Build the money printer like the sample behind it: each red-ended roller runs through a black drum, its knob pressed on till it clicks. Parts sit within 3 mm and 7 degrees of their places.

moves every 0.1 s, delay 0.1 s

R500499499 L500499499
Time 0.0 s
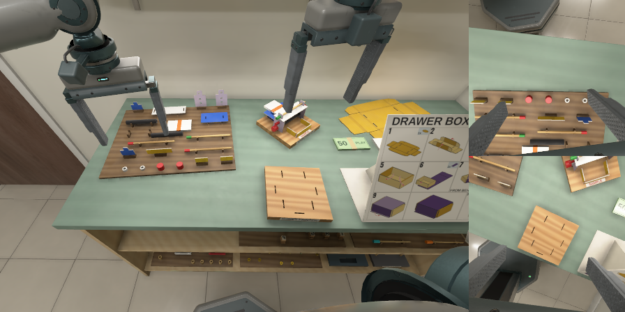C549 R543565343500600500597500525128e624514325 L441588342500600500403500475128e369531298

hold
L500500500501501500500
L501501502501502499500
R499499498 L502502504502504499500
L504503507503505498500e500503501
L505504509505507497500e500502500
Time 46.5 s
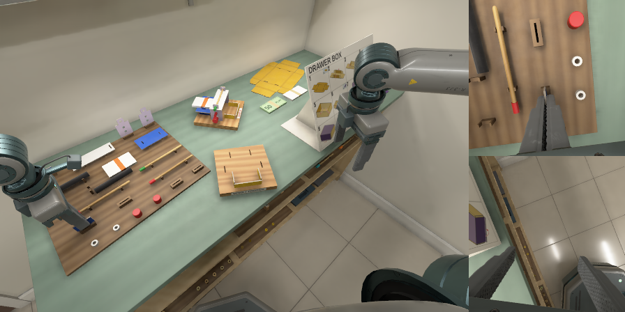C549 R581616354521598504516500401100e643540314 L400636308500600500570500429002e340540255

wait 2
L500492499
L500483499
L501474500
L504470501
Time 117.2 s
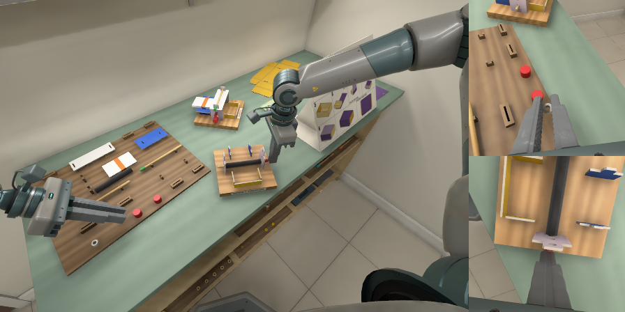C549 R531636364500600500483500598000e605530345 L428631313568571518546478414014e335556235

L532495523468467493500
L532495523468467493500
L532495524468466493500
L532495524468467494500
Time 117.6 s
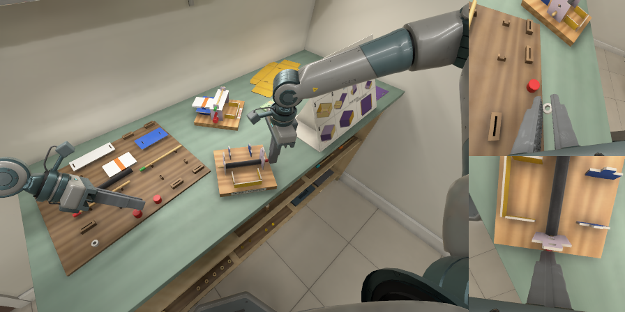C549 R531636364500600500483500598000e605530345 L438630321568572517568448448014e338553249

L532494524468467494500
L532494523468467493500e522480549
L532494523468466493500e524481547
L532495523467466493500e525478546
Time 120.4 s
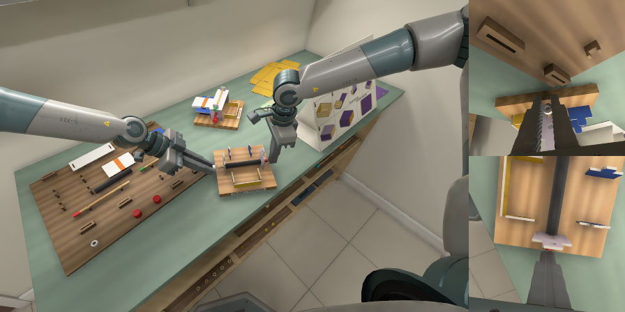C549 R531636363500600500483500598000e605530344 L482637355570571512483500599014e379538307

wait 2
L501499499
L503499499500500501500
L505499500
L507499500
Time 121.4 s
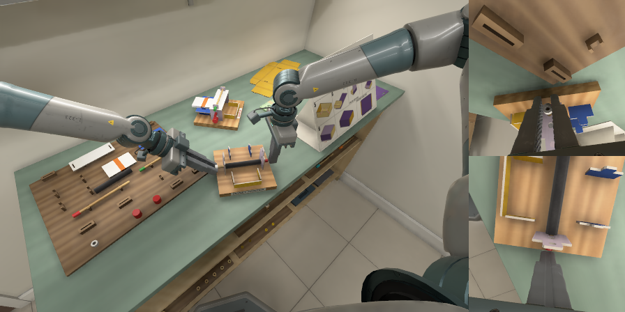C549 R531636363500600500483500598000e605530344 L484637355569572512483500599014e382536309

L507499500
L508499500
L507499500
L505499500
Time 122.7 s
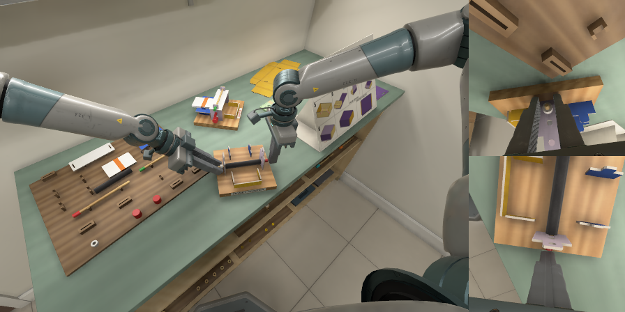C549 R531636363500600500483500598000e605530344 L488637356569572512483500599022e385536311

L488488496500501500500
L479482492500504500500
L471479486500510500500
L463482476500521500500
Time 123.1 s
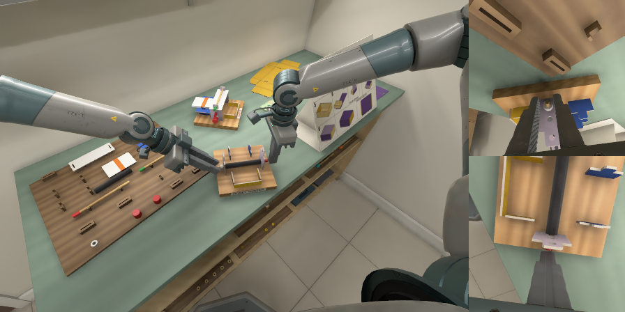C549 R531636363500600500483500598000e605530344 L485634355569572511484500599022e382534309

L458487467500532499500
L453491461500539499500
L451492458499543499516
L449492457499544499500
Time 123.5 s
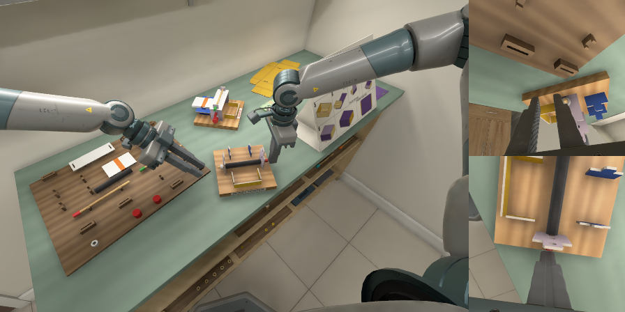C549 R531636363500600500483500598000e605530344 L473629346569572492512500599022e371540301

L449492457499545500500
L447492457499545500500
L446493458499545500500
L445495459499545500500
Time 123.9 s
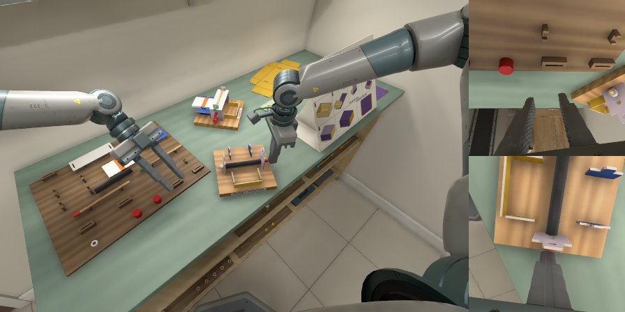C549 R531636363500600500483500598000e605530344 L457627333558572460557500582038e368544299

L446498461499545500500
L450502465499541500500
L457507470499535500500
L470512478499525500500
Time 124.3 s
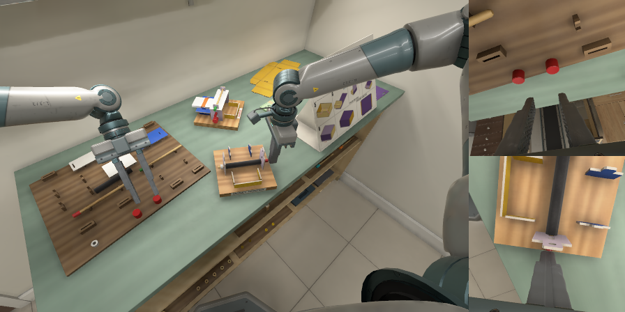C549 R531636363500600500483500598000e605530344 L440626321533571438588500547038e369544300

L482515487500515500500
L492512494
hold
hold
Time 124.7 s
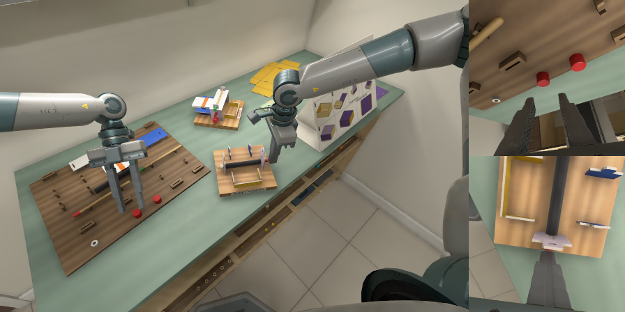C549 R531636363500600500483500598000e605530344 L432631315519571432596500527038e370547301

hold
hold
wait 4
L500507499
L500515499500501500500
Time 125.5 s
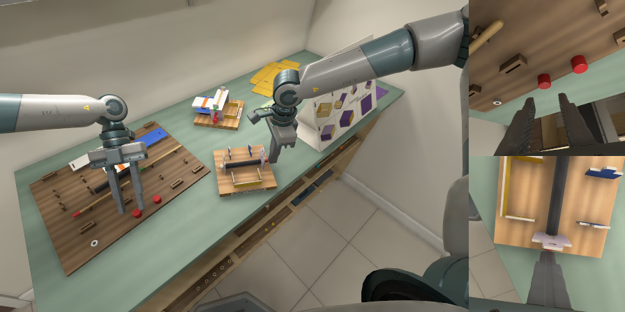C549 R531636363500600500483500598000e605530344 L432631315518571432597500526038e370547301

L500521498
L500521499
L500515499
L500508499
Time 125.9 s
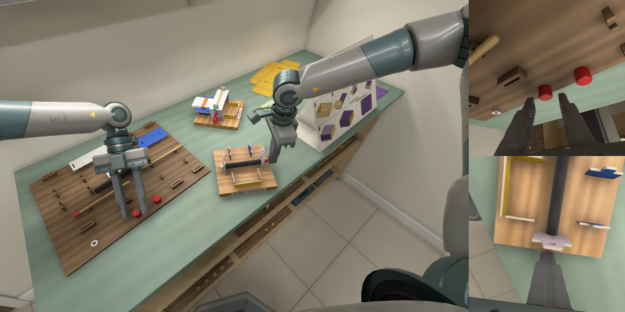C549 R531636363500600500483500598000e605530344 L432637315518571432597500525038e371550302

hold
L500501498500500500462
L500500499
hold
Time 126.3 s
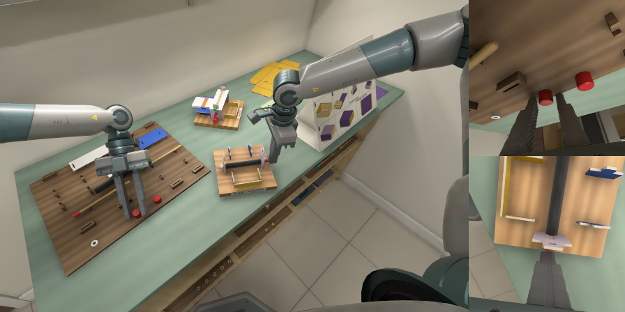C549 R531636363500600500483500598000e605530344 L432639315518571432597500525020e372552303

hold
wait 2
Re498500501 L500491499e502492501
L501483500501501500500
L507475505507505496500
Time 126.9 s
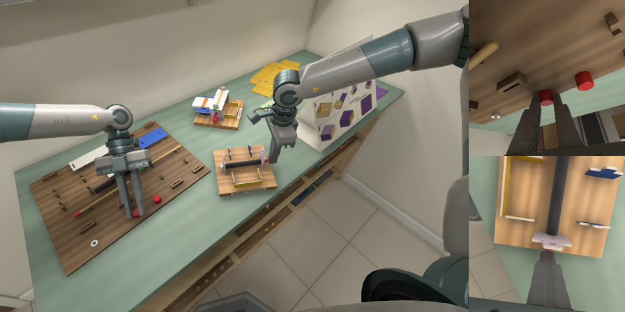C549 R531636363500600500483500599000e605530344 L432638315518571431597500525020e372551303

L514474511513511492500
L522478518521518487500
L529484524526523483500
L534490528530526480500
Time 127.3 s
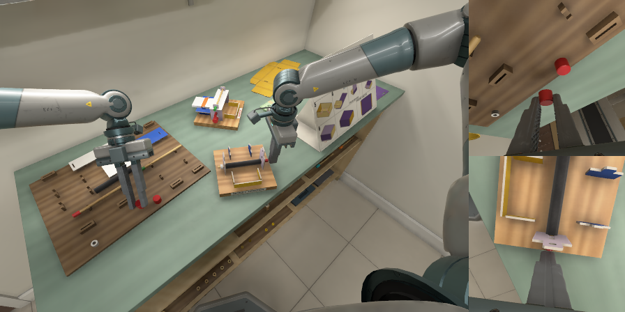C549 R531636363500600500483500598000e605530344 L436631319516579441599488512020e371545302

L536493531532528479500
L537496531533528478500
L538498531533528479500
L539499531533528478500
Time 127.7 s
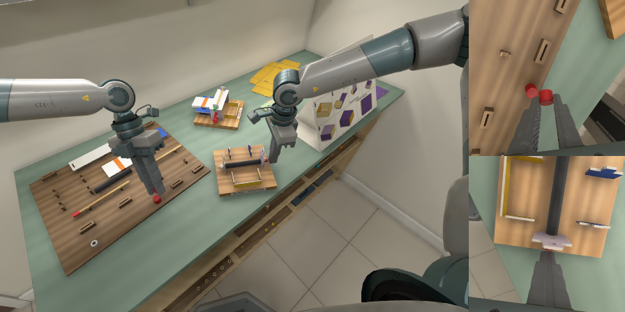C549 R531636363500600500483500598000e605530344 L447629329521591465592469474020e370543301

L539499531533528479500e492515494
L539499530532528478500e491519493
L540498530532528478500e491524494
L540498529533528478500
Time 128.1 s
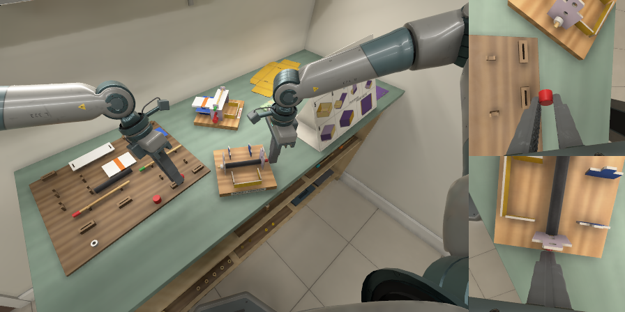C549 R531636363500600500483500598000e605530344 L460629339535593489569466436020e368547299

L540499529533528478500
L540500527533528479500
L539502525531527480500
L533508521527523482500
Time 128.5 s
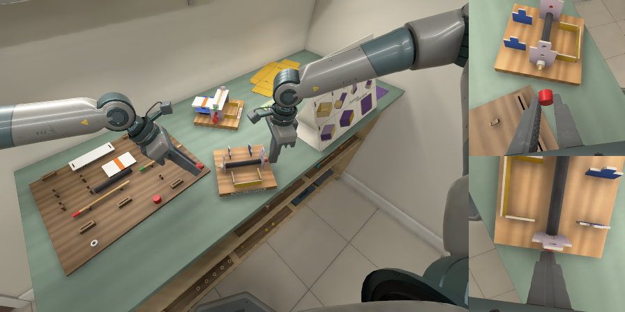C549 R531636363500600500483500598000e605530344 L473628349556583506538481409020e366557297

L526515517522517486500
L516520510514511491500
L508521504
L503515501503502498500
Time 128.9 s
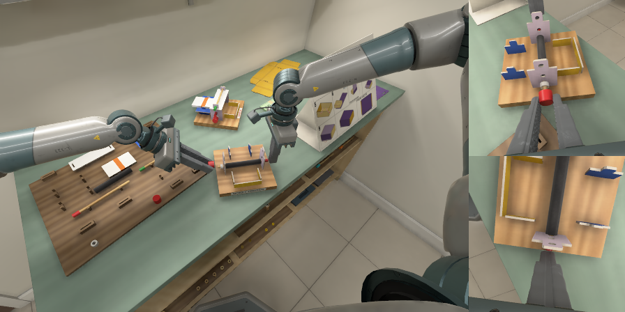C549 R531636363500600500483500598000e605530344 L481633354569572512518499402020e367570296

hold
L500503499
hold
hold
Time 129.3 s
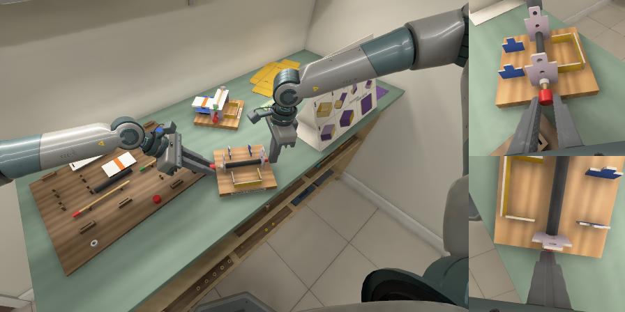C549 R531636363500600500483500598000e605530344 L481636355570571513517500402020e367574295

hold
R499499499 L501499499
R498499499 L503500500
R497499499 L506500500
R496499498 L507500500
L507500500
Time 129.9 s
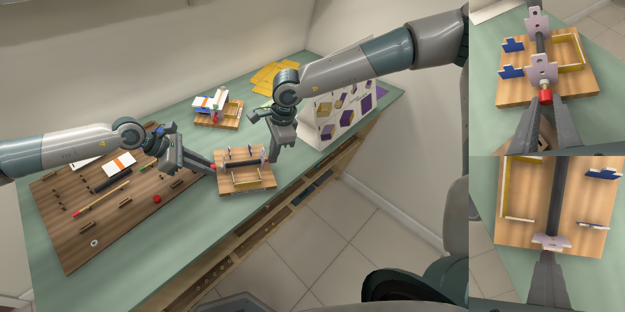C549 R531636363500600500483500598000e604530344 L482636355570571512518500402020e368574296

L507499500
R499499499 L507499500
L507499500
L505499500
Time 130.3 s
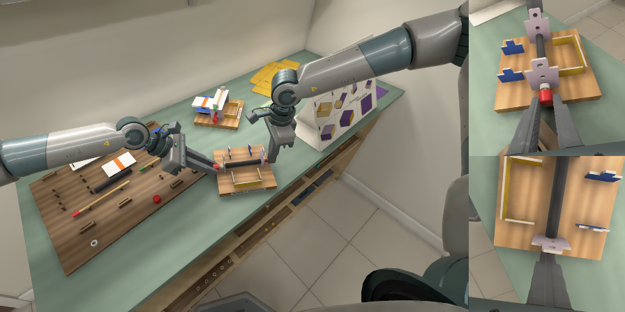C549 R530636363500600500483500598000e604530345 L484637355570571512518500402020e369575297

hold
hold
hold
hold
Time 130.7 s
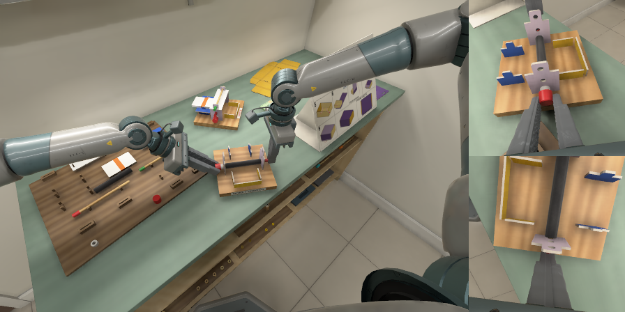C549 R530636363500600500483500598000e604530345 L486637355570571512518500402020e370575298

L501499499
hold
R499498499
hold
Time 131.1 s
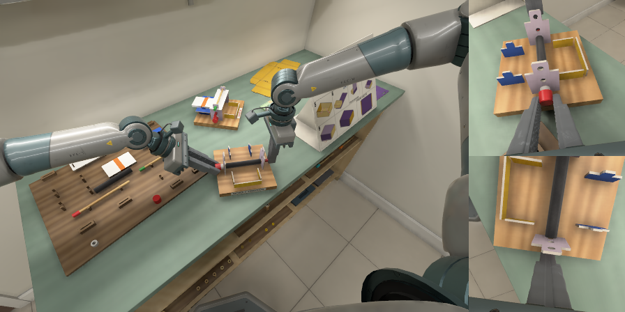C549 R530636363500600500483500598000e604530345 L486637355570571512518500402020e370575298

hold
R497499498 L502499499
R496499498 L503499499
R494499498 L505499499
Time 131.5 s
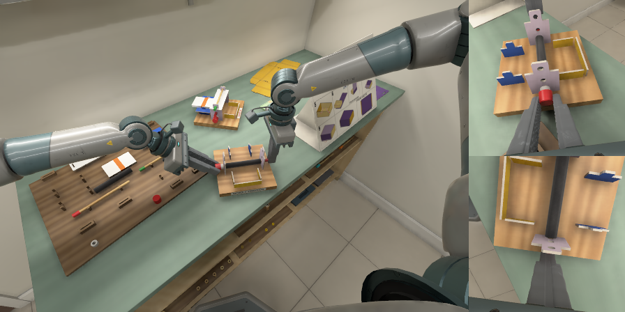C549 R530636363500600500483500599000e603530345 L486637355570571512518500402020e370575298

R493499498 L506499500
R491499498 L508499500e506497506
R490499497 L509499500e507499506
L511499500
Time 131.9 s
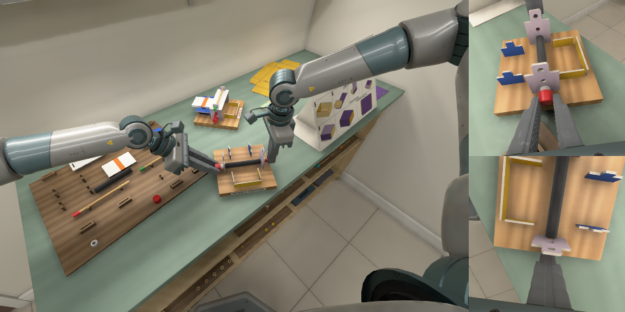C549 R530636363501600500483500599000e602530345 L486637355569571512518500402020e370574299

L512499500
hold
hold
hold
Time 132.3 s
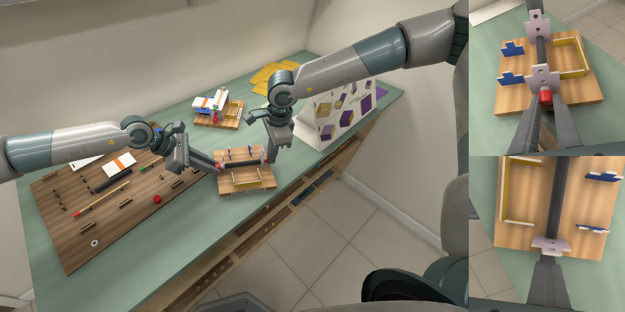C549 R530636363503600500483500599000e601529346 L486637356569572512518500402020e371573299

R495499499 L506499499
R499499499 L501499498501500498510
R500499499 L500499498501500499508
L500499498500500499500
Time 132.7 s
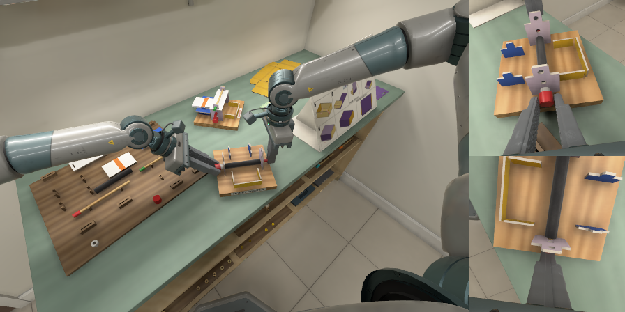C549 R529636363501600500483500598000e602530345 L486637355569571512517500402030e371574299

R502499499
R501497499 L498498499
R501490499 L493493498
R501481499 L486487497
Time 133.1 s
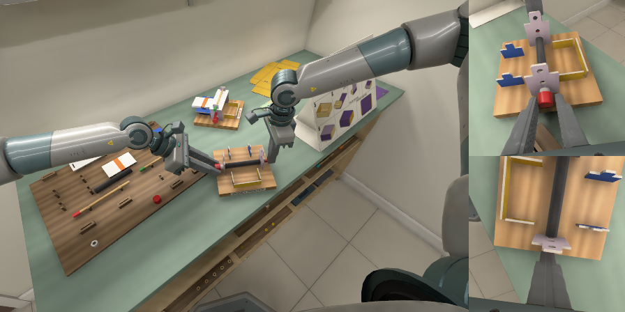C549 R530636363500600500483500598000e604530345 L486637355570571512518500402028e371574299

R501468499 L476480492500499501500
R501459499 L466476487499497503500
R500453499 L455476479497494506500
R495452498500499500500 L445478472496491508500
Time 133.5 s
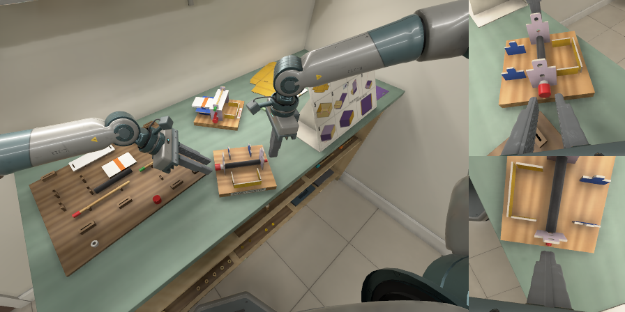C549 R530626363500600500483500598000e606526343 L478631353568572513519500402028e366571295

R478460495499497501500 L439480467495489510500e462468460
R457470492499494503500 L435481465495488510500e463465456
R439481490498492504500 L434481464494488511500e465466454
R429489488497490505533e446494521 L433481464494488511500
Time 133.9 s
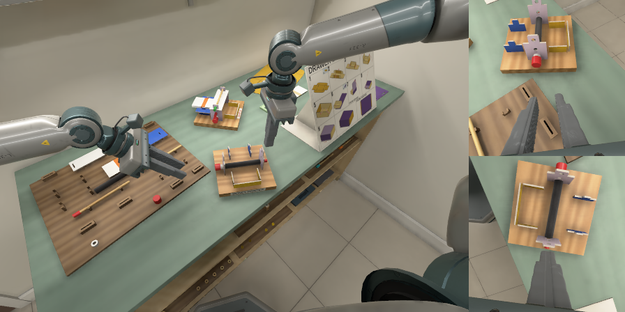C549 R523614362498600499479500598000e604520342 L459625343559579517531498405028e354561283

R425495487497490506500e441499522 L434480463493488511500
R423498487497490506500e441501521 L434480463493488511500
R423503486497490507500e439508520 L434480463494488511500
R423506486497490507500 L434481463494488512500
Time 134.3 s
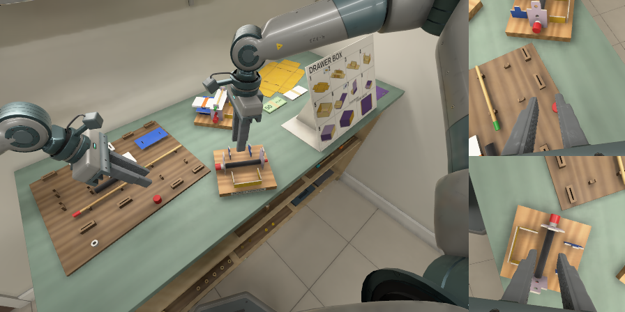C549 R499612358493600495468502595033e587518348 L438618332547586519544496410028e344551266

R424509486497490507500 L433483462494488512500
R425512487497490507500 L433486462493487512500
R425513487497490506500 L432492461493487512500
R425513487498490506500 L433496461493487512500
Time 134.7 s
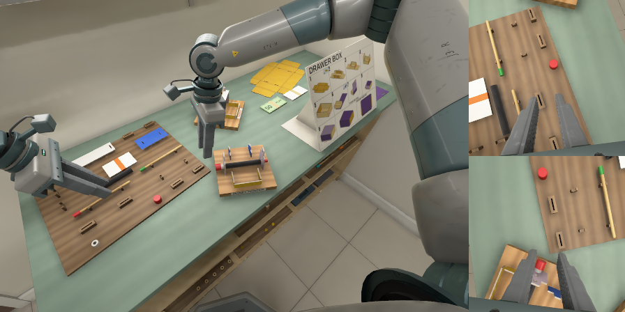C549 R475616354487599490458503591033e567523354 L417614320533593519557497418028e338546248

R425513487498490507500 L437502463494488511500
R426514486498490507500 L443506467494489510500
R426514486497490507500 L455508474495492508500
R426514487497490507500 L468507481496494506500
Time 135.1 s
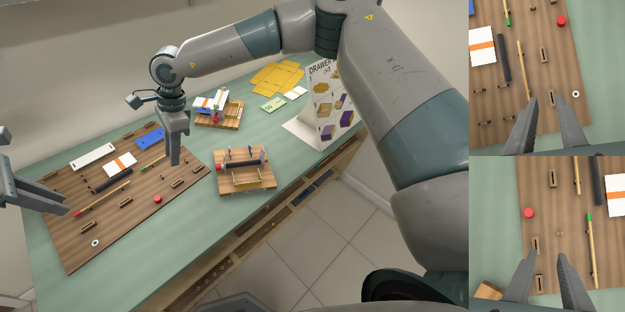C549 R451620350482597486448503585033e547530356 L397614309520597517567499426028e335547230

R426514487497490507500 L482504489
R426514487498490507500
R426513487498490507500 L498500498
R427513487498490507500 L500499499500500501500
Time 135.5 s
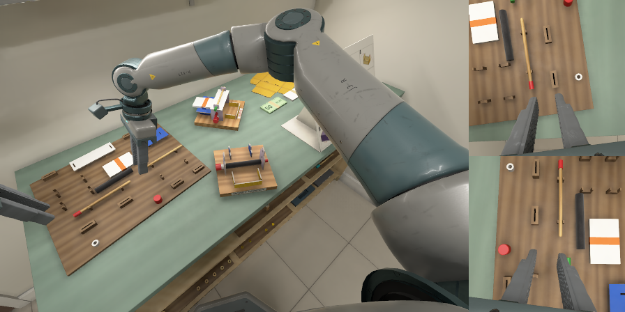C549 R427625346478595479438503578033e527540353 L391616306516598515570499429028e335548224

R432512488498491506500
R439512489498492505500
R456513492499494504500
R473515495
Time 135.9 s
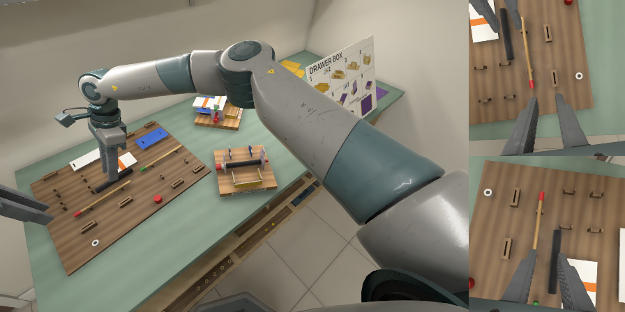C549 R405629342475593474430501572033e507550346 L391616306515598514570500429028e335548224

R488511498
hold
hold
R501500500500500501500
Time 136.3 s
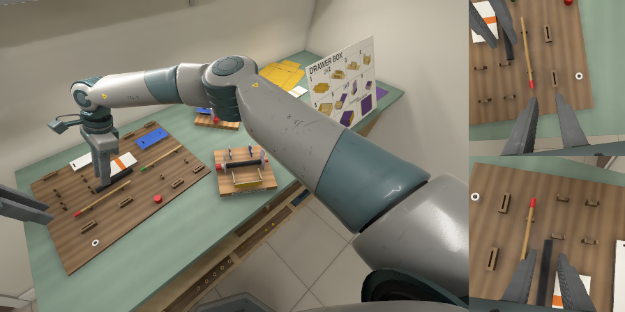C549 R400633342474593473429500570033e500555341 L391616306515598514570500429028e335548225

hold
hold
hold
hold
hold
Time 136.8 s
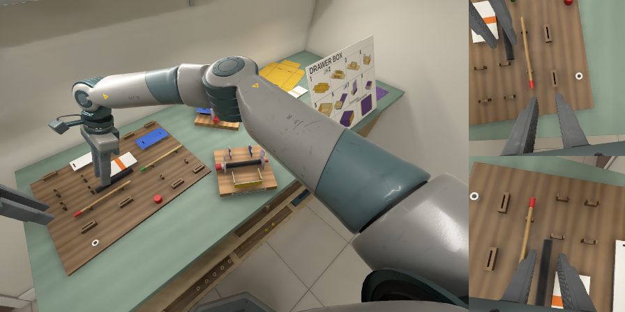C549 R400633342474593473429500570033e500556341 L391616306515598514570500429028e335548225

R503498499 L502499499
hold
hold
hold
R502499499
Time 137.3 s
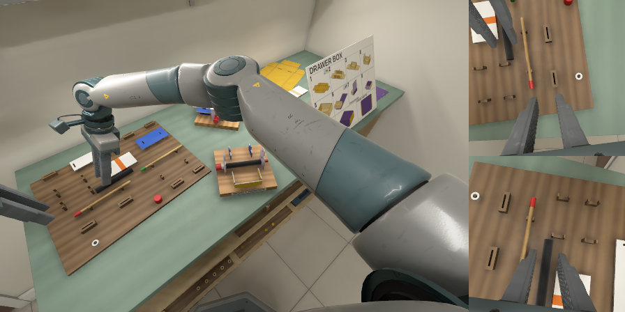C549 R401633342474593473429500570033e501555342 L391616306515598514570500429028e335548225

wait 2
R501507500
R501514500
R500520499
R500520499
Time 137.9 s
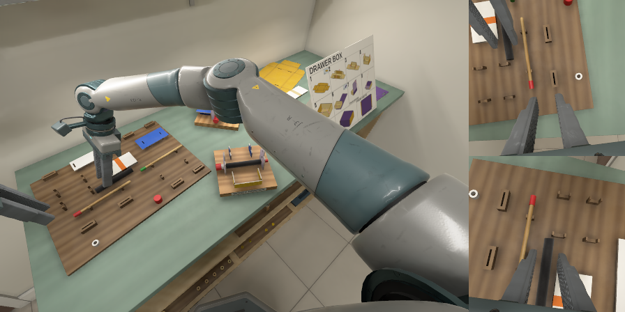C549 R401636342474593473429500570033e501557342 L391616306515598514570500429028e335548225

R501514500
R501508499
hold
R501500499501499500476
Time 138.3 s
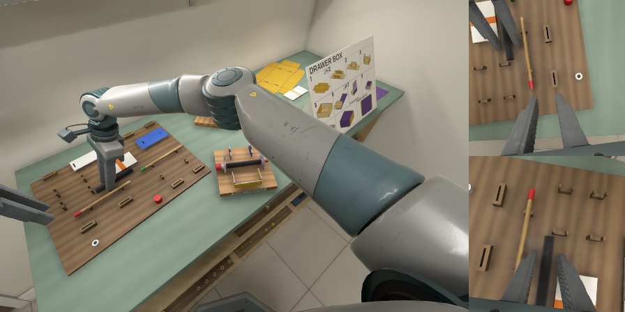C549 R400641342474593473429500570033e500560341 L391616306515598514570500429028e335548225

hold
hold
R501499499500500500500
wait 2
R501490499 L501501504
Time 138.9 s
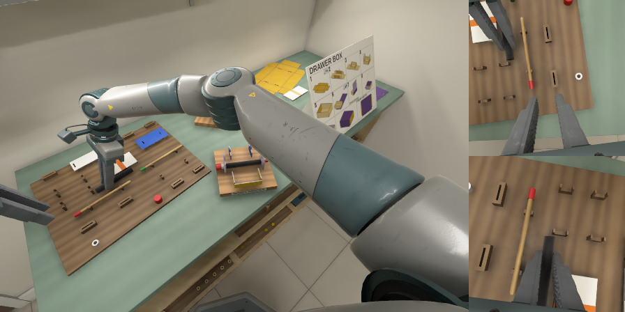C549 R400641342474593473428500570017e499560341 L391616306515598515570500429028e335548225

R503482499 L500506509
R513473501500501500500 L499516515
R527470503 L498526520e501503519
R545470506500502500500 L498533522e502506523
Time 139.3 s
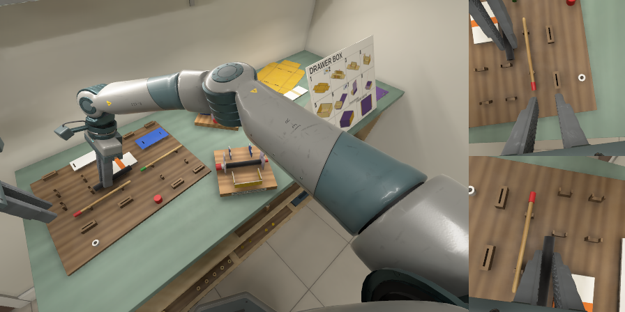C549 R401637342474593474428500570017e501558342 L391618308515598514570500429028e335548227

R559473507499502500500 L498535522e502505522
R568475507499503500500 L499531516
R572476507499503500500 L499524509
R573476507 L500515503
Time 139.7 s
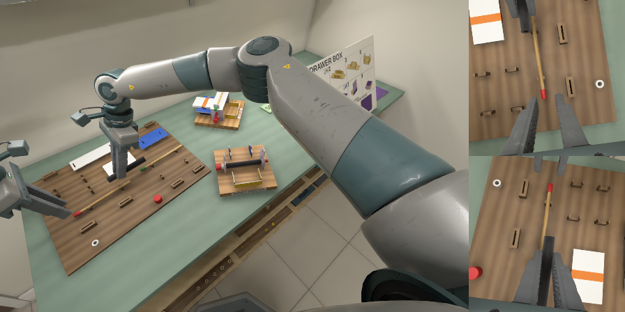C549 R417628344473593475430499572017e518549350 L390629315515598514570499429028e335550234

R573477508500502500500
R573478508500503499500
R573478509499503499500
R573478509499503499500
